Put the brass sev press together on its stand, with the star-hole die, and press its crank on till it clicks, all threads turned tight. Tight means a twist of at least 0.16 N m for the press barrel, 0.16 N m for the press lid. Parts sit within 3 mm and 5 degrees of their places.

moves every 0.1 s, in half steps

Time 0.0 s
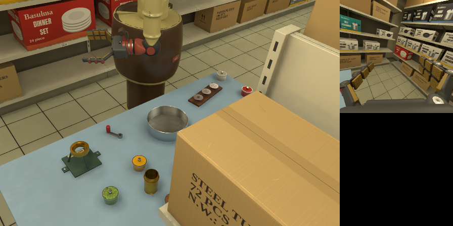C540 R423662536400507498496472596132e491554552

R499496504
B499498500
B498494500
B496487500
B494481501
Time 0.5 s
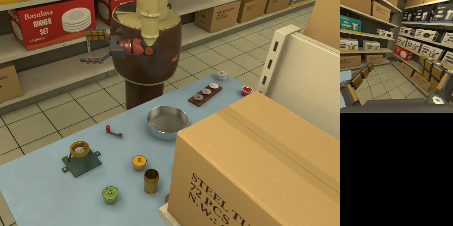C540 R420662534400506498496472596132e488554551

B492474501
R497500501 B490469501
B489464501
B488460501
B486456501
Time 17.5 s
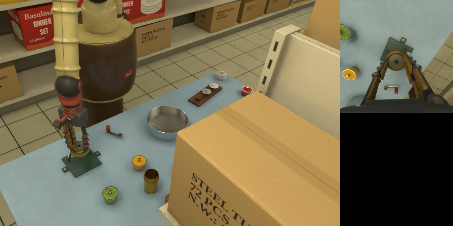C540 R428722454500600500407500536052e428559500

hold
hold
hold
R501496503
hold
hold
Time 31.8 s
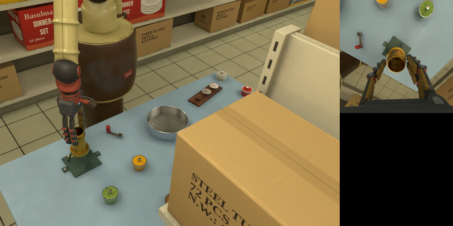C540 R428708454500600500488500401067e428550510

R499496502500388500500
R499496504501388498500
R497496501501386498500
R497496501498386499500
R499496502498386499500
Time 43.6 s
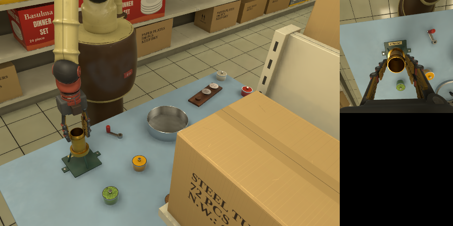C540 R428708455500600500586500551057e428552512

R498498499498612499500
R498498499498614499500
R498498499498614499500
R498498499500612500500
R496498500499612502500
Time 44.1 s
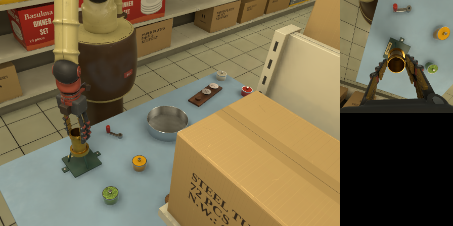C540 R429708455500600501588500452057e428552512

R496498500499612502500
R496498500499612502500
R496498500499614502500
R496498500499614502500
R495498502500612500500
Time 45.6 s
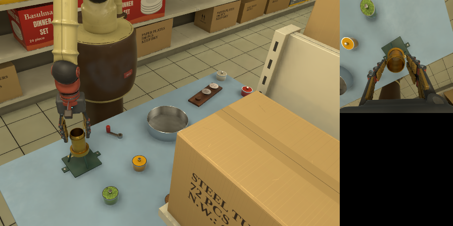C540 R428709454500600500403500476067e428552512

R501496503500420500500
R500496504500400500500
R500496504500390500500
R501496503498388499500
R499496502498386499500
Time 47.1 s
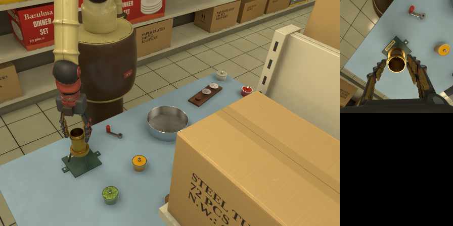C540 R428709454500600500600500505067e428552513

R499496504500386500500
R499496504500386500500
R499496502500388500500
R499496502500388500500
R499496502498386499500
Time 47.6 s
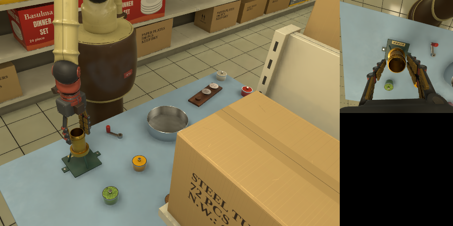C540 R428709454500600500547500588067e428552513

R501496503498386499500
R500496504500388500500
R499496504500388500500
R499496502500386500500
R499496502500386500500
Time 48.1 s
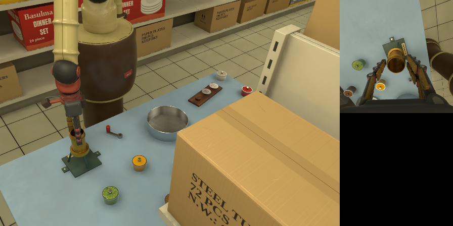C540 R428709454500600500448500585067e428552513

R501496503500390500500
R500498504500398500485
R499496504500422500500
R499496502500450500500
R499496502498476499500
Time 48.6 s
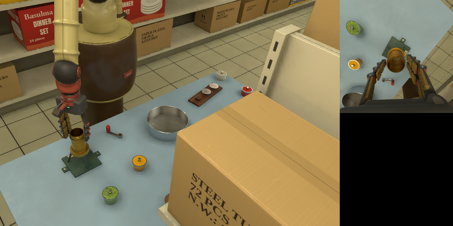C540 R428709454500600500403500523065e428552513

hold
hold
Re499496474
Re499496474
R497496503500500500493
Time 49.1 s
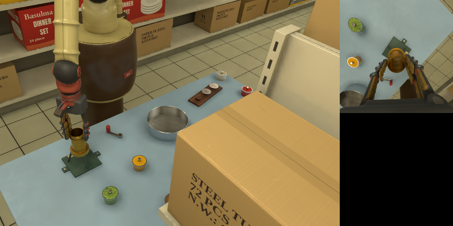C540 R429709454500600500402500520057e428552512

hold
hold
R497496503500510500490
R497496503500524500500
R497496503500554500500
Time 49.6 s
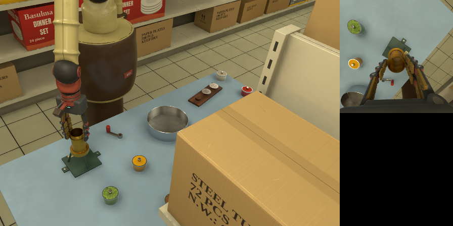C540 R429709454500600500404500527056e428552512

R497496503500582500500
R499496504500600500500
R499496504500606500500
R499496504500610500500
R499496504500610500500
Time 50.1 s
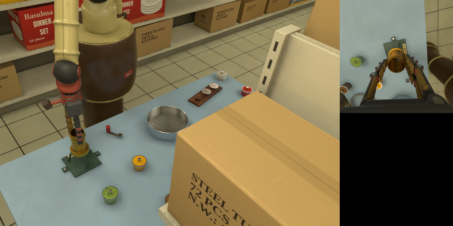C540 R429709454500600500458500591056e428552512

R499496504500608500500
R499496504500600500500
R499496504500576500500
R499496504501550498500
R499496502501528498500
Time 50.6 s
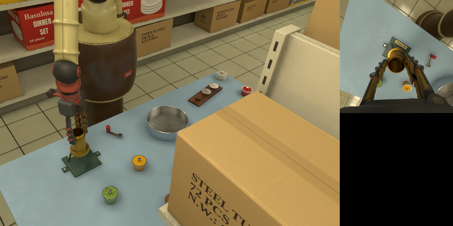C540 R428709455500600500527500596057e428552512

R499496502500512500500
hold
hold
R499496504500502500520
hold
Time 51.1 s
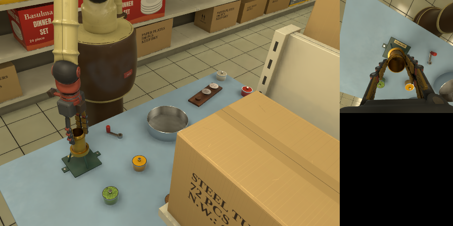C540 R429709454500600500534500594056e428552512

hold
hold
R499496502
hold
hold
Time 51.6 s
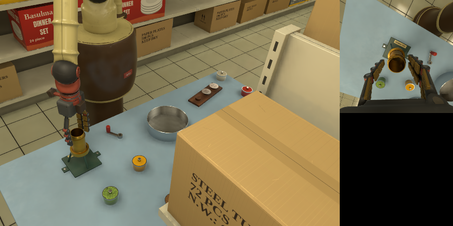C540 R428709454500600500535499594076e428552512

hold
R499494504
R499476504499492502500
R503454503497484501500
R522438508492478505500
R545438517485474511500
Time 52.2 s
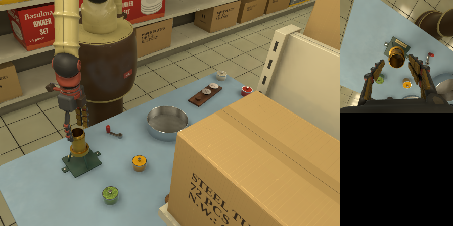C540 R430701455499600498525503597076e429546517

R574456524478478519500
R598476529474482522500e579476545
R609492533471484519500
R608498530470486517500
R603504533470486517500
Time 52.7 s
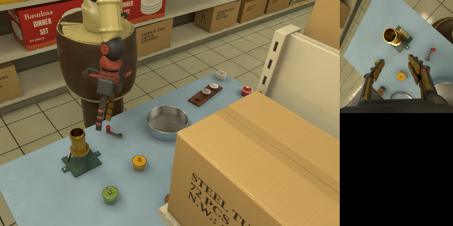C540 R455696461483595473506528596076e448542533

R603504533469484514500
R608504532466482511500
R610504531466480506500
R610504531471476504500
R610504531476472502500
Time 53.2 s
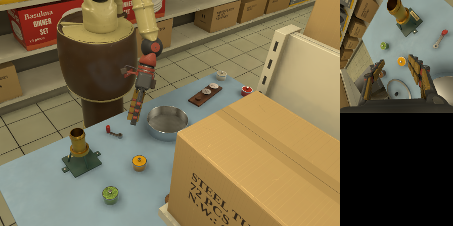C540 R483698469481581445486554583076e460554553

R610506531487468501500
R609506533495466502500
R610506531500466506500
R608506532501466509500
R610506531501466509500
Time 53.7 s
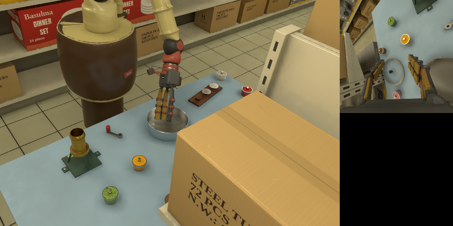C540 R513700478495577436460557572076e471560558

R608506532499466508500
R608506530499466508500
R608506532499466508500
R610504531505468508500
R608506532516470508500
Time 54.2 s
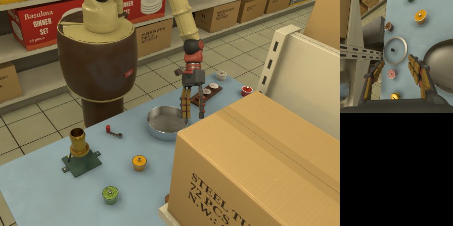C540 R539702486506576435438554557076e485564561

R608506530527474508500
R608508530534480506500
R605506529537486505500
R600506529534488506500
R600508529535486509500
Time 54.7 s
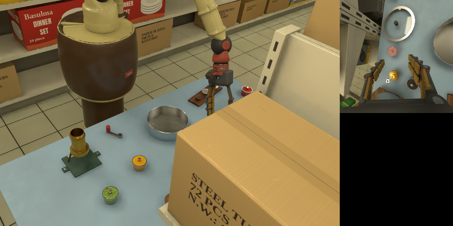C540 R571705495509591460424532556076e504561553

R601512532537486510500
R596516530537486510500
R580518526537484510500
R555520519535484509500
R531520509531484508500
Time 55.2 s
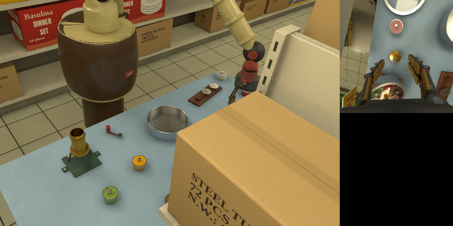C540 R594710503501600491414506551076e518575547

R511512504520490503500
R502502501509496499500
hold
hold
hold
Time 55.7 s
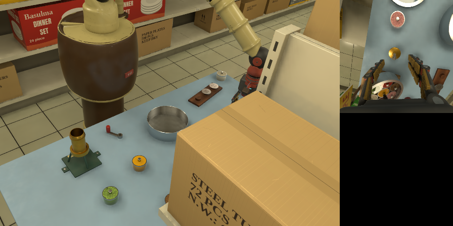C540 R596711504500600499412500547076e519581544

hold
R497498497
R496498494
R495498496
hold
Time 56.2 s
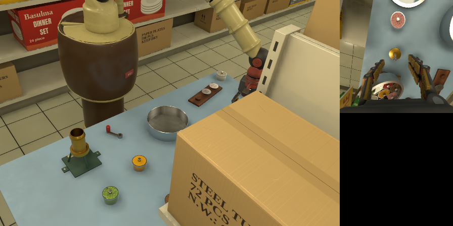C540 R596712503500600500412500547076e519581543

hold
hold
R498516499
R501538498
R501564496
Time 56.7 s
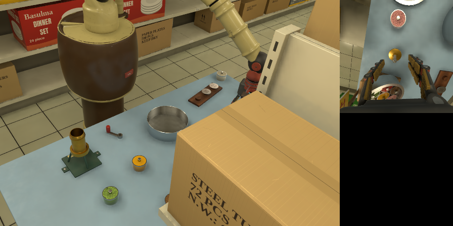C540 R596718503500600500412500547076e520585543

R504578495
R501582496
R498574499
R496558500
R495544502
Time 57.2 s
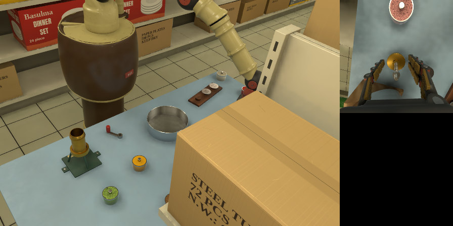C540 R597737502499600500412499547076e524601541

R498526499
R498514499
hold
R496498500
hold
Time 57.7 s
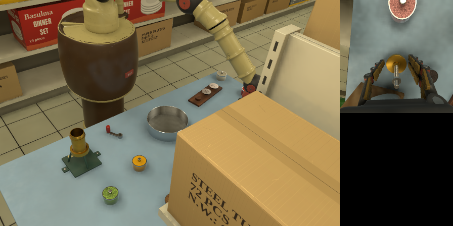C540 R597741502500600500412500547076e524605541

hold
hold
hold
R497496501
R497494503
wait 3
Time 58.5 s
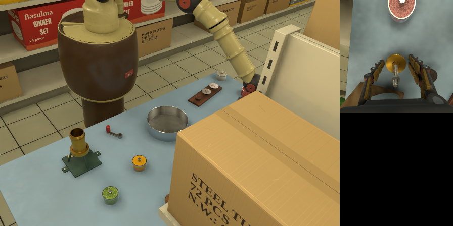C540 R597740502500600500412500547076e524604541

R496496499500500500460
R496496499500500500460
R496496499501500498460
hold
R497496501500500500460
R497496501500500500460
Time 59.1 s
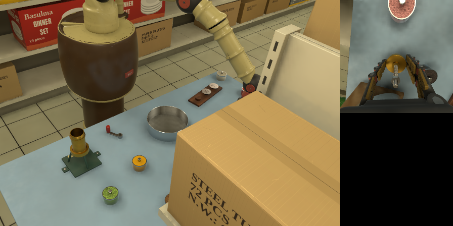C540 R597740502500600500412500547058e524604541

R497496501500500500460
R496496500500500500490
R496496500500500500490
R496496500500500500490
R496494500
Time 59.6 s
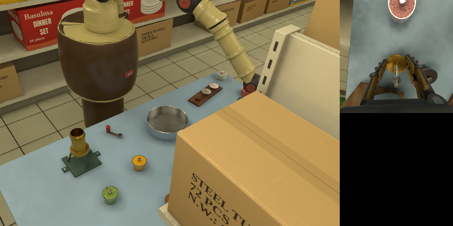C540 R597740502500600500412500547058e524604541

R497476501
R497452501500498500500
R494422498
R482406496502496501500
R456406487502496501500
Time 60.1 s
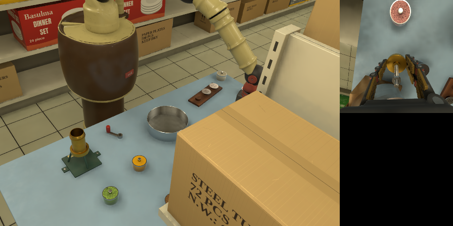C540 R596728502500600500411500546058e522592541

R429418479502496501500
R407438474502496501500
R398452470500494500500
R391466472
R389472471501496503500
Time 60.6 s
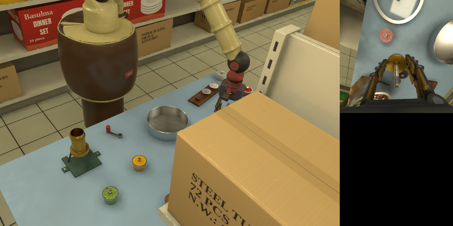C540 R573713496502600500409501542058e509570538

R387476470501496503500
R388478468501496503500
R388478468499496502500
R390478469499494502500
R389478471
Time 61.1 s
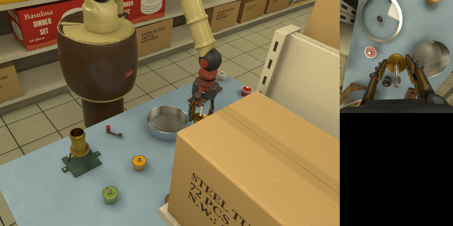C540 R544708488501600500408501538058e493558533

R389478471499496502500
R389478471499496502500
R390478469499496502500
R389478471501496503500
R389478471501496503500
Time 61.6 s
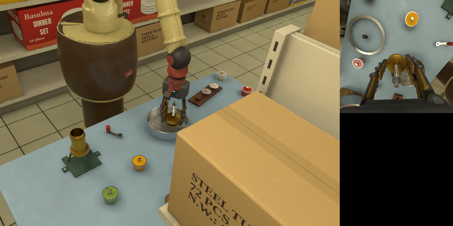C540 R516704480501600500406501535058e477550529

R391478472499496502500
R391478472499496502500
R391478472499494502500
R389478471
R391478472499496502500
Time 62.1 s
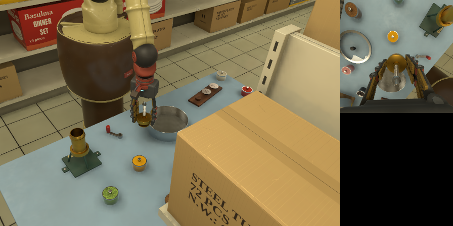C540 R487699471501600500405501531058e460544525

R390480474499496502500
R391478472499496502500
R391478472499496502500
R391478472499496502500
R391478472499496502500
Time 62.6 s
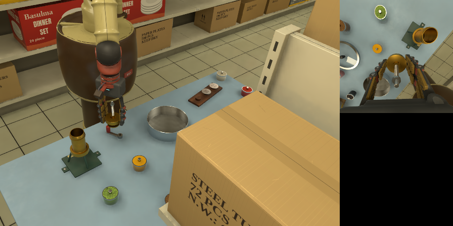C540 R458695464501600500404501527058e444540524

R389480471499496502500
R391484472499494502500
R402492476492496503500
R420498479483496506500
R447506487476496508500
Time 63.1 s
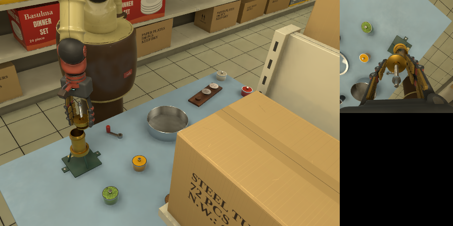C540 R432693456500600495403501523058e430540523

R471510493476498508500
R488506498483500504500
hold
R499496497
hold
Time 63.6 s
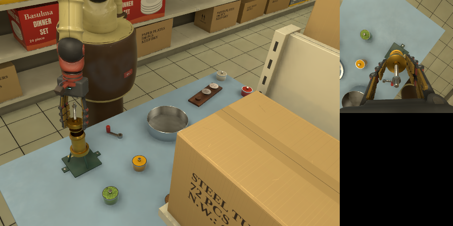C540 R428695455497599483403500522058e429540525

hold
hold
R502494507
hold
R502494505
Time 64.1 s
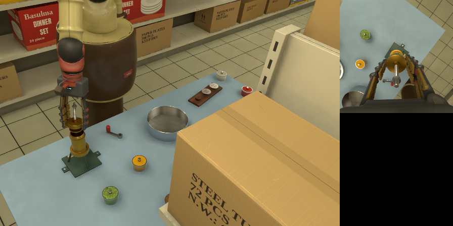C540 R429695455497599483403500522058e429539525

hold
hold
R499504502
R499512502499500502500
R499516502
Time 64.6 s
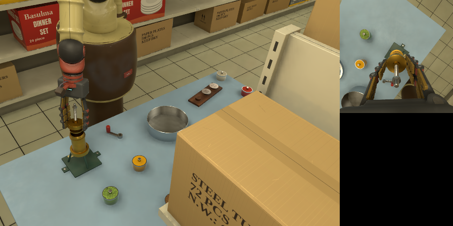C540 R429696455496599483403500522058e430540524

R499510502
R500506506
R501502509
R501500509
R500500506
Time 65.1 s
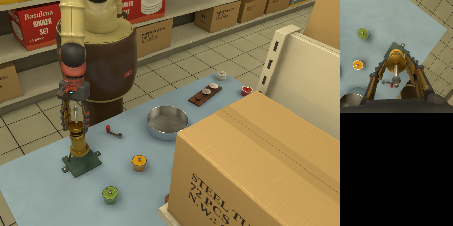C540 R429699456496598483403500522058e430542522

R499502504504500500500
R499506502510500497500
R498510499517500496500
R497512497519500494500
R497512497517500496500
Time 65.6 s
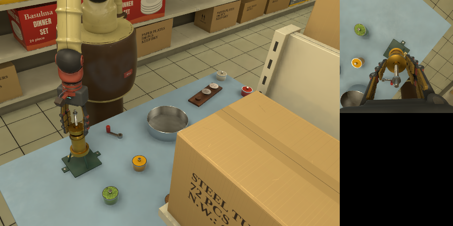C540 R429702455498600494403500522058e429546517

R498510499512500496500
R500508500
R501506503
R499502504500500500500
hold
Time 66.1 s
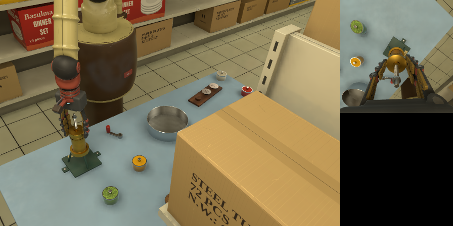C540 R429705454500600500403500522058e428549514

hold
R499498504500514500504
R499496504500532500500
R499496504500564500500
R499496504500592500500
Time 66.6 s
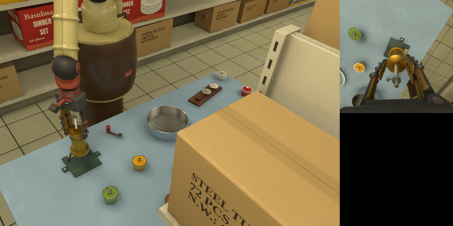C540 R429705454500600500411500545058e428549514

R499496504500608500500
R499496504500610500500
R499496504500610500500
R499496504500610500500
R499496504500610500500
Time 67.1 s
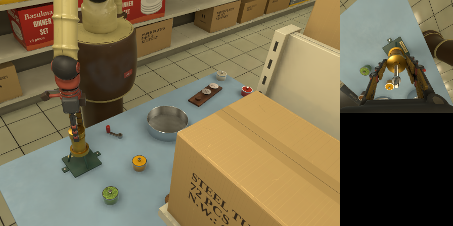C540 R428705454500600500489500599058e428549514

R499496504500610500500
R499496504500610500500
R499496504500612500500
R499496504500612500500
R499496504500610500500
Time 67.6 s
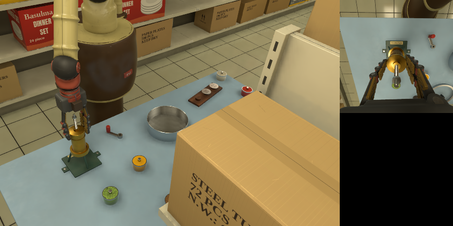C540 R428705455500600500579500562058e428549514

R499496504500610500500
R499496504500610500500
R499496504500610500500
R499496504500610500500
R499496504500610500500
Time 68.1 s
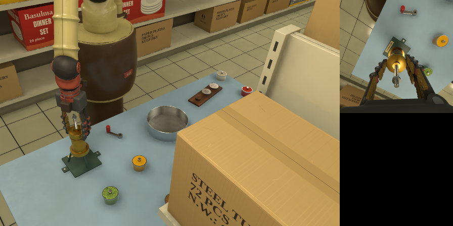C540 R429705455500600500594500467058e428549514

R499496504500610500500
R499496504500612500500
R499496504500612500500
R499496504500610500500
R499496504500610500500
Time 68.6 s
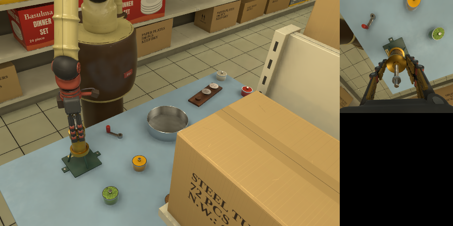C540 R429705455500600500522500403058e428549514

R499496504500610500500
R499496504500610500500
R499496504500610500500
R499496504500610500500
R499496504500608500500
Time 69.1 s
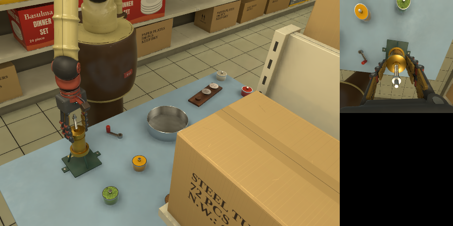C540 R429705454500600500430500429058e428549514

R499498504500602500510
R499498504500576500500
R499498504500546500500
R499496502500516500500
R499496502500488500500
